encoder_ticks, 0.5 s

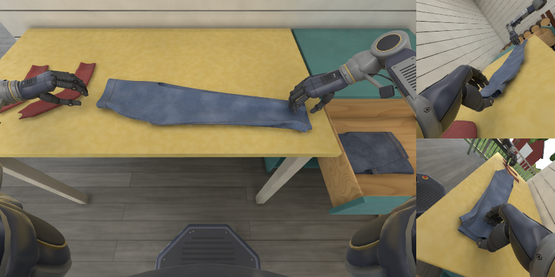R joints 57 77 -79 60 115 -91 -88, 509 -312 837, 0 7 -100, 0 100 7, 48, tips 15 16 124, 21 78 125, 4 78 125, -13 79 122, -28 81 109. L joints 58 69 -57 25 128 -101 -99, 539 414 862, 26 -59 -77, -31 70 -64, 32, tips 15 -24 124, 21 -71 125, 4 -71 125, -12 -71 121, -28 -73 109. Torso joints 466. Base. Head 0 58. Camera 103 1 1313, 53 0 -85, 0 -100 0
2697,2929,1144,2729,3356,1011,1052,48,15,16,124,21,78,125,4,78,125,-13,79,122,-28,81,109,2708,2835,1394,2334,3502,897,917,32,15,-24,124,21,-71,125,4,-71,125,-12,-71,121,-28,-73,109,466,0,0,2048,2048,2708

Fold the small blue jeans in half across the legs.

2697,2912,1140,2722,3345,1019,1038,48,15,16,124,21,78,125,4,78,125,-13,79,122,-27,81,109,2707,2835,1394,2333,3502,897,917,32,15,-23,124,21,-71,125,4,-71,125,-12,-71,121,-28,-73,109,466,0,0,2048,2047,2707
